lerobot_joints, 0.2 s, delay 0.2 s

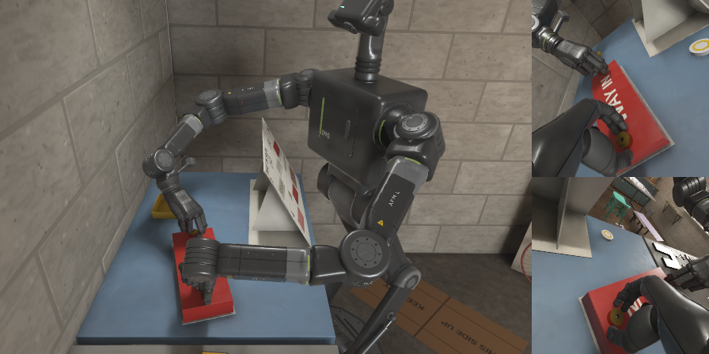R joints 74 34 -92 74 118 -68 -84, 458 -125 62, 0 -1 -100, -41 91 -1, 30, tips 15 24 124, 24 70 125, 6 69 125, -10 41 63, -22 39 56. L joints 57 27 -58 66 93 -79 -74, 506 119 62, 0 0 -100, 19 98 0, 30, tips 14 -24 124, 24 -69 125, 6 -70 125, -10 -40 61, -21 -40 56. Torso joints 386. Base. Camera 707 760 750, -42 -77 -49, -88 47 3
{"right_j1.pos": 74.0, "right_j2.pos": 34.3, "right_j3.pos": -92.3, "right_j4.pos": 74.4, "right_j5.pos": 117.6, "right_j6.pos": -68.4, "right_j7.pos": -84.4, "right_grip.pos": 32, "right_thumb_x.pos": 15.5, "right_thumb_y.pos": 24.1, "right_thumb_z.pos": 124.0, "right_index_x.pos": 23.9, "right_index_y.pos": 69.6, "right_index_z.pos": 125.5, "right_middle_x.pos": 5.6, "right_middle_y.pos": 69.3, "right_middle_z.pos": 124.7, "right_ring_x.pos": -10.1, "right_ring_y.pos": 40.7, "right_ring_z.pos": 63.2, "right_little_x.pos": -21.5, "right_little_y.pos": 39.0, "right_little_z.pos": 56.4, "left_j1.pos": 57.3, "left_j2.pos": 26.9, "left_j3.pos": -58.1, "left_j4.pos": 65.8, "left_j5.pos": 92.5, "left_j6.pos": -79.3, "left_j7.pos": -73.6, "left_grip.pos": 32, "left_thumb_x.pos": 14.2, "left_thumb_y.pos": -23.9, "left_thumb_z.pos": 123.9, "left_index_x.pos": 23.9, "left_index_y.pos": -69.1, "left_index_z.pos": 124.9, "left_middle_x.pos": 5.9, "left_middle_y.pos": -69.5, "left_middle_z.pos": 124.7, "left_ring_x.pos": -9.7, "left_ring_y.pos": -39.6, "left_ring_z.pos": 61.4, "left_little_x.pos": -21.4, "left_little_y.pos": -39.6, "left_little_z.pos": 55.6, "t1.pos": 385.6, "forward.pos": 0.0, "left.pos": 0.0, "turn_left.pos": 0.0}

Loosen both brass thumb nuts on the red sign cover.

{"right_j1.pos": 74.9, "right_j2.pos": 43.4, "right_j3.pos": -96.7, "right_j4.pos": 89.8, "right_j5.pos": 107.5, "right_j6.pos": -45.1, "right_j7.pos": -50.4, "right_grip.pos": 32, "right_thumb_x.pos": 15.8, "right_thumb_y.pos": 24.3, "right_thumb_z.pos": 124.1, "right_index_x.pos": 24.0, "right_index_y.pos": 70.2, "right_index_z.pos": 125.5, "right_middle_x.pos": 6.6, "right_middle_y.pos": 69.3, "right_middle_z.pos": 124.7, "right_ring_x.pos": -10.1, "right_ring_y.pos": 40.8, "right_ring_z.pos": 64.2, "right_little_x.pos": -21.5, "right_little_y.pos": 39.0, "right_little_z.pos": 58.4, "left_j1.pos": 64.5, "left_j2.pos": 16.2, "left_j3.pos": -62.3, "left_j4.pos": 45.9, "left_j5.pos": 94.4, "left_j6.pos": -96.6, "left_j7.pos": -105.5, "left_grip.pos": 32, "left_thumb_x.pos": 14.4, "left_thumb_y.pos": -23.7, "left_thumb_z.pos": 123.9, "left_index_x.pos": 23.9, "left_index_y.pos": -68.7, "left_index_z.pos": 124.9, "left_middle_x.pos": 5.9, "left_middle_y.pos": -69.8, "left_middle_z.pos": 124.7, "left_ring_x.pos": -9.7, "left_ring_y.pos": -40.2, "left_ring_z.pos": 65.1, "left_little_x.pos": -21.4, "left_little_y.pos": -39.6, "left_little_z.pos": 57.6, "t1.pos": 386.4, "forward.pos": -0.1, "left.pos": 0.2, "turn_left.pos": 0.0}
